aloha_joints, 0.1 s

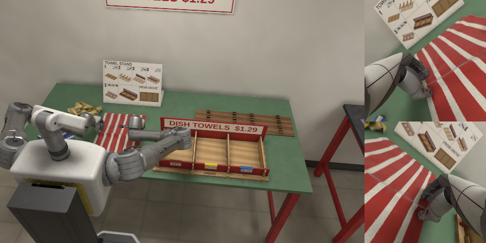R joints 56 40 -84 97 23 -62 88, 676 -108 16, 1 0 -100, 100 3 1, 36, tips 14 20 134, 26 71 135, 7 73 135, -11 43 71. L joints 66 46 -100 100 23 -57 103, 670 144 16, 2 0 -100, -100 -2 -2, 33, tips 14 -22 134, 25 -72 135, 7 -70 135, -11 -43 72. Torso joints 764. Base. Camera -565 -500 1363, 71 6 -70, 10 -99 1
[1.157, 0.795, -1.748, 1.752, 0.405, -0.996, 1.798, 0.32, 0.014, -0.022, 0.134, 0.025, -0.072, 0.135, 0.007, -0.070, 0.135, -0.011, -0.043, 0.072, 0.985, 0.702, -1.466, 1.699, 0.400, -1.089, 1.533, 0.34, 0.014, 0.020, 0.134, 0.026, 0.071, 0.135, 0.007, 0.073, 0.135, -0.011, 0.043, 0.071, 0.764, 0.000, 0.000, 0.000]

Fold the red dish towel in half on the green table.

[1.153, 0.794, -1.748, 1.750, 0.399, -0.996, 1.801, 0.23, 0.015, -0.027, 0.134, 0.025, -0.068, 0.135, 0.007, -0.065, 0.135, -0.011, -0.044, 0.071, 0.978, 0.697, -1.467, 1.693, 0.387, -1.086, 1.539, 0.16, 0.014, 0.024, 0.134, 0.026, 0.066, 0.135, 0.007, 0.069, 0.135, -0.011, 0.043, 0.071, 0.764, 0.000, 0.000, 0.000]
